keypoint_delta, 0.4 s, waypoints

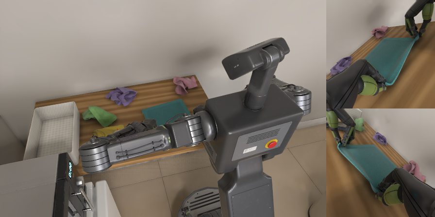R 144 939 831, -19 98 0, -71 -14 70, 0, tips 15 39 125, 20 52 126, 4 50 125, -12 47 121, -27 49 109. L -74 940 759, 16 98 11, -17 14 -98, 0, tips 14 -37 126, 21 -51 126, 4 -49 125, -12 -47 122, -28 -49 109. Base. Camera 1863, -2 71 71, 100 3 0

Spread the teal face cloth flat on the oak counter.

R503498498527505473473494527t500476500i500527500m500527501r499533502l499530500 L498497497493506464506496537t501521498i500472500m500474500r499469501l499468500 B500500500
